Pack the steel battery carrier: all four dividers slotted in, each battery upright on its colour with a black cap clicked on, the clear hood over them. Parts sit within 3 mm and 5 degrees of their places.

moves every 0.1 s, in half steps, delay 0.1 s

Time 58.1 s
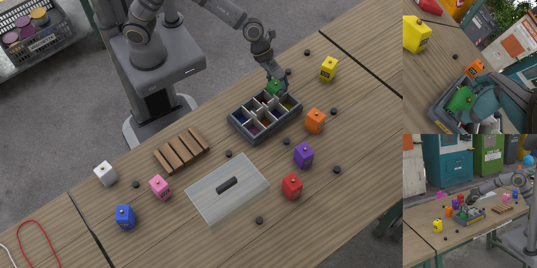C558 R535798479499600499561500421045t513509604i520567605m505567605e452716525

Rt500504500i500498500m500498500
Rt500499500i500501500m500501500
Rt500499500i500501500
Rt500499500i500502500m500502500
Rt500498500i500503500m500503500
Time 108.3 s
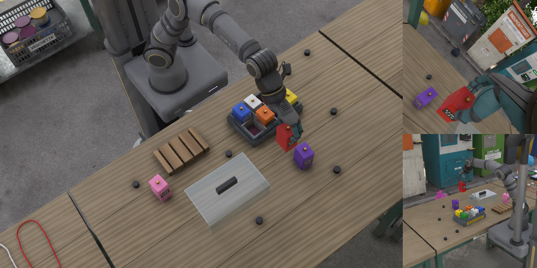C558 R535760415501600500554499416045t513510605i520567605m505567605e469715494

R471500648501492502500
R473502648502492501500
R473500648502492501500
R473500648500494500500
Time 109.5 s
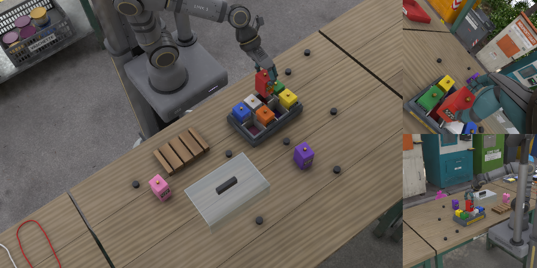C558 R524776471500600500561500421045t513510605i520567605m505567605e430708497

R501502498
hold
hold
R501516498500498500500
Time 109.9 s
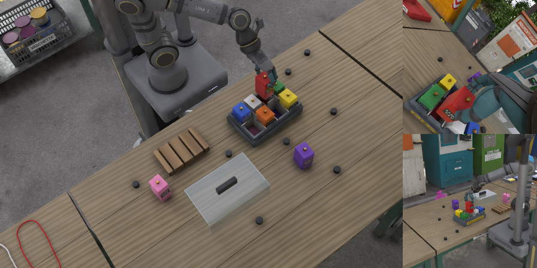C558 R524778471500600500561500421045t513510605i520567605m505567605e431708498

R501536498
R501556498
R499562498
R499564498
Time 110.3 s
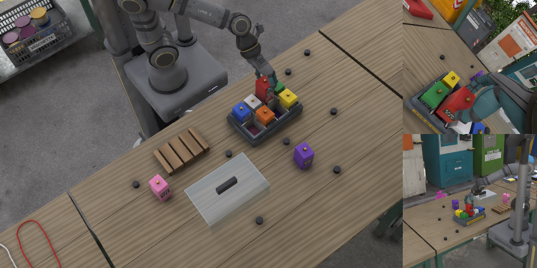C558 R525783471500600500561500421045t513510605i520567605m505567605e433708499

R499562498
R501552498
R498540499
R498522499501498498500
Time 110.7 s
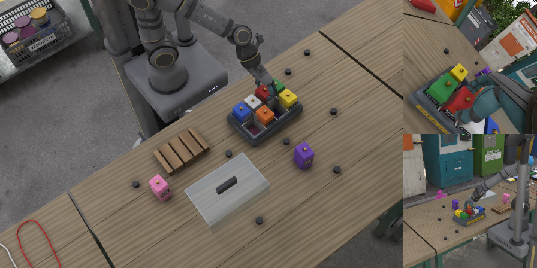C558 R525795471500600500561500421045t513510605i520567605m505567605e439707501

hold
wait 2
R501498498
hold
R499500498t500507499i499496499m500497499
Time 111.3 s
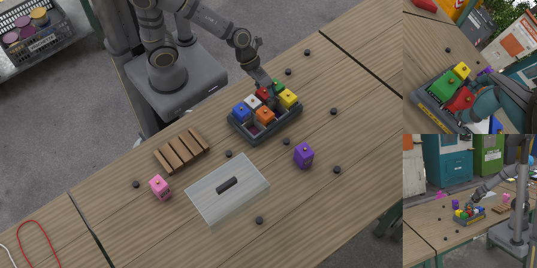C558 R525797471501600500562499422045t513510605i520567605m505567605e441707501

Rt500501500i500500501m500499500
Rt500499500i500501500m500501500
Rt500498500i500501500m500502500
Rt500498500i500502500m500502500
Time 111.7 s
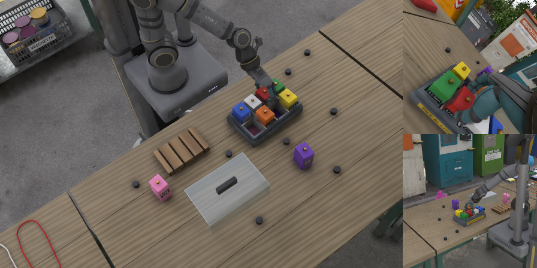C558 R524797471501600500562499422050t513507605i520569606m505569605e441707501

Rt500497500i500503500m500503500
Rt500494500i500507500m500507500
Rt500495500
hold
Rt500499500
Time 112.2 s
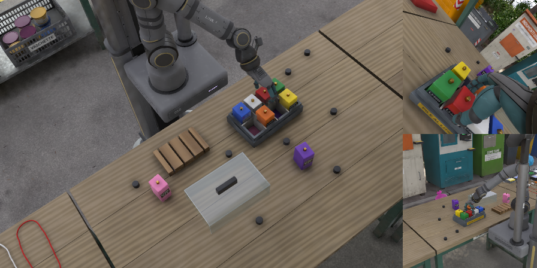C558 R524797471501600500562499422061t513502605i520576606m505576605e441707501

R501484498
R501458498
R510440480500502500500
R524438449500506500500
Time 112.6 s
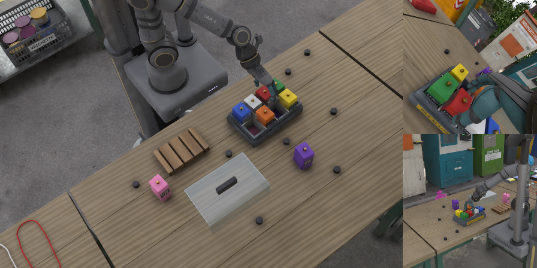C558 R525793471501600500562499422062t513502605i520576606m505577605e439707501

R541454412501510502500
R553476386499512502500
R559492373500512500500
R561498366498514499500
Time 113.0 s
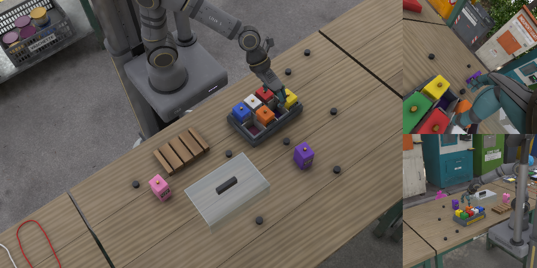C558 R532786456500600501557501418062t513502605i520576606m505577605e445707502

R561502366498514499500e625536495
R560506370498512499500e617544478
R557512377499512498500
R553516386501512498500
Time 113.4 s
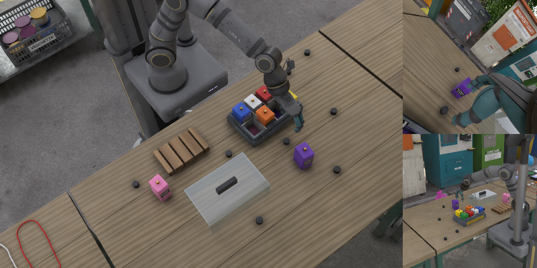C558 R542786434499600500551500414062t513502605i520576606m505577605e466713501

R544524402501510498500
R532528426500506500500
R518526453498504499500
R509516478
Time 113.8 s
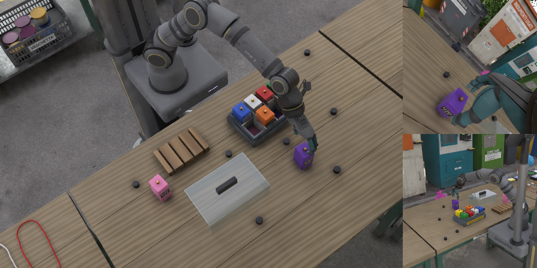C558 R550790419499600501547501412062t513502605i520576606m505577605e480722492

hold
hold
hold
R498512499
R498526499
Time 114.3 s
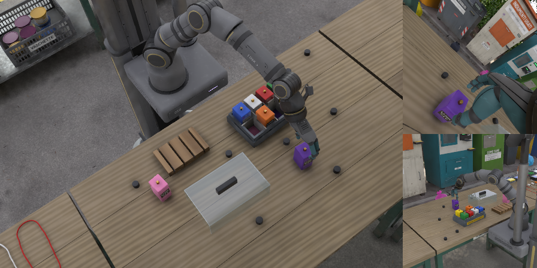C558 R551792416500600500546500411062t513502605i520576606m505577605e482724490

R498536499
R500534500
R498524499
hold
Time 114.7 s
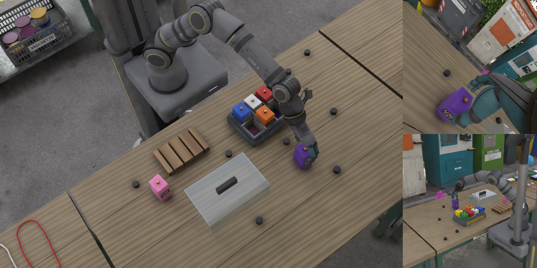C558 R551796416500600500546500411062t513502605i520576606m505577605e483725490

hold
hold
Rt500502500i500499500m500497500
Rt500504500i500496500m500495500
Rt500504500m500495500
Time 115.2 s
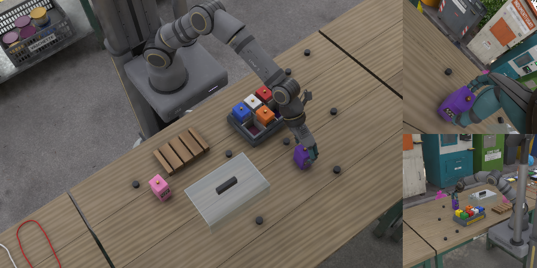C558 R551798416500600500546500411061t513502605i520576606m505575605e483726490

Rt500504500i500496500m500495500
Rt500504500i500496500m500495500
Rt500504500i500496500m500495500
Rt500504500i500496500m500500499
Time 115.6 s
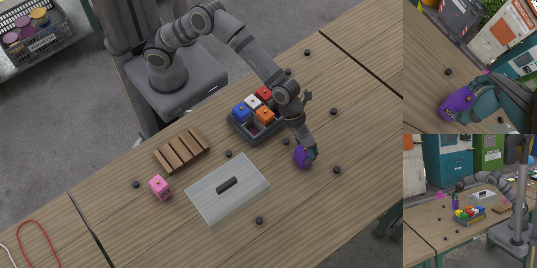C558 R551798416500600500546500411050t513507605i520571606m505569605e483726490

Rt500504500i500496500m500501500
Rt499500500i499500500m500499500
Rt500505500i499498500m500496500
Rt501510499i499495499m500494499
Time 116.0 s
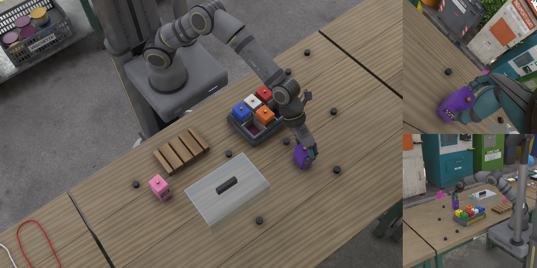C558 R551798416500600500546500411048t513508605i520569606m505569605e483726490

Rt501514499i500493499m500493499
R498494499
R496470505t501514498i500492499m500492498
R494440513501498498500
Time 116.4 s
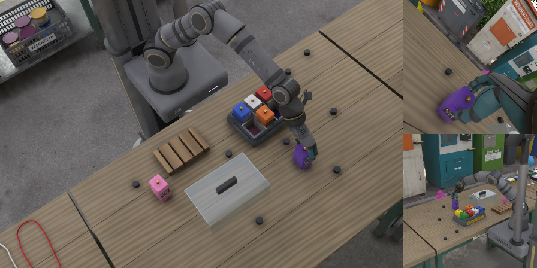C558 R551798416500600500546500411046t513510605i520568605m506568605e483726490

R488406528501496498500
R482386540500494500500
R476376551500494500500
R474380561500494500500
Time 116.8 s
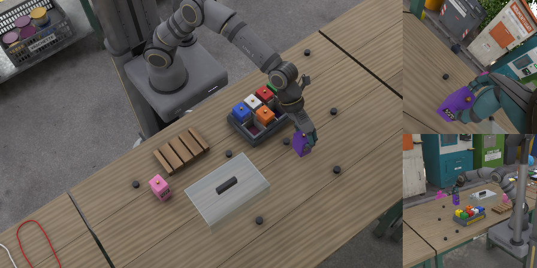C558 R549782421500600500548500412045t513510604i520567605m506567605e477720493

R465400581500490500500
R457428604500486500500
R448460624502484501500
R446486634502484501500
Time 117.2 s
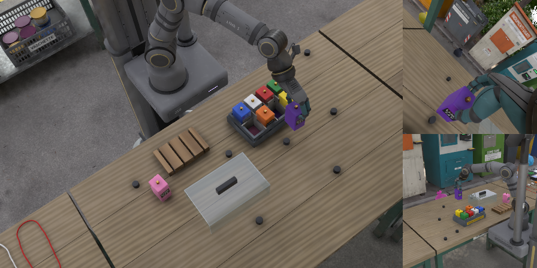C558 R543766436501600499553499415045t513510604i520567605m506567605e463711500

R448520624501484502500
R459546603499486502500
R475564563
R490564528
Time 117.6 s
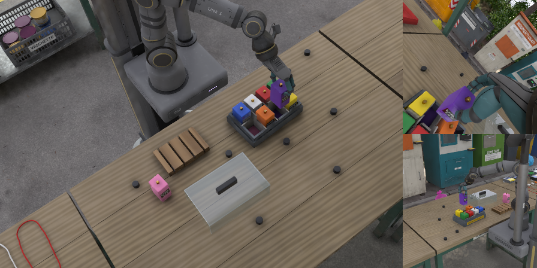C558 R534770457500600499561499421045t513510604i520567605m506567605e444707502

R496544507502500501500
R498522499
hold
hold
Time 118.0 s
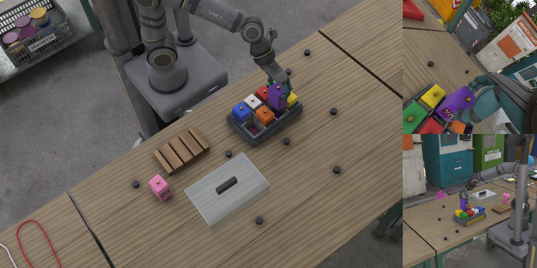C558 R534777459500600500561500421045t513510604i520567605m506567605e444707502

hold
R502508494505500504500
R505522491507498506500
R505538491507498506500
